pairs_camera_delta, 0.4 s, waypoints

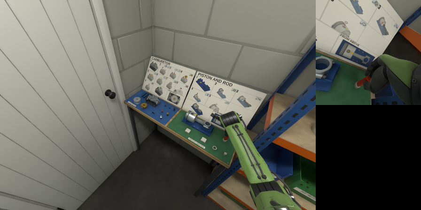R 414 171 734, 7 78 62, 84 -39 39, 17, tips 16 34 123, 23 65 125, 6 66 124, -10 40 65. Base. Camera 703, 0 -72 -69

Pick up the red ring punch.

position x=-1 y=+8 z=+7 rotation rx=+0.0 ry=-0.4 rz=+0.4 grip=-5 thumb thumb_x=-1 thumb_y=+1 thumb_z=+2 index index_x=+0 index_y=-6 index_z=+1 middle middle_x=+0 middle_y=-5 middle_z=+2 ring ring_x=+0 ring_y=+1 ring_z=+1 | base forward=+0 left=+0 turn_left=+0.0
